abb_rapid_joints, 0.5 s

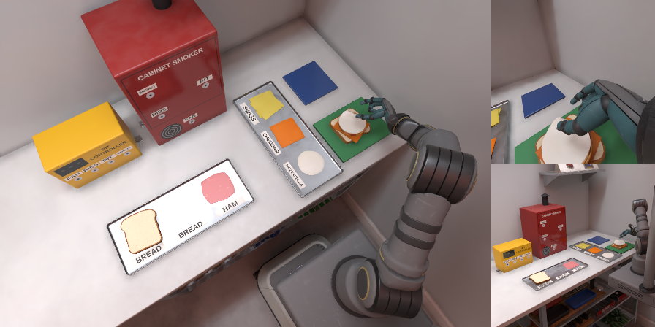R joints 41 39 -21 104 -71 -53 113, 463 -342 92, 66 46 -59, 57 -82 0, 25, tips 13 13 105, 13 66 105, 5 37 62. Torso joints 526. Base. Camera 229 239 871, 32 -20 -93, -53 -85 -1
MoveAbsJ [40.6,39.2,-21.1,104.3,-71.0,-52.8,113.4], vmax, fine, tool0;
g_MoveTo 25.4;
Set_thumb [12.8,13.2,104.6];
Set_index [12.6,65.9,105.4];
Set_middle [5.1,36.5,61.9];
Set_torso [526.2];
Set_base [0.0,0.0,0.0];

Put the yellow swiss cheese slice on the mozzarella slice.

MoveAbsJ [33.4,36.0,-17.4,102.5,-72.8,-47.1,118.9], vmax, fine, tool0;
g_MoveTo 25.6;
Set_thumb [12.9,12.3,104.6];
Set_index [12.2,66.2,105.5];
Set_middle [5.1,36.6,62.1];
Set_base [0.0,-0.1,0.0];
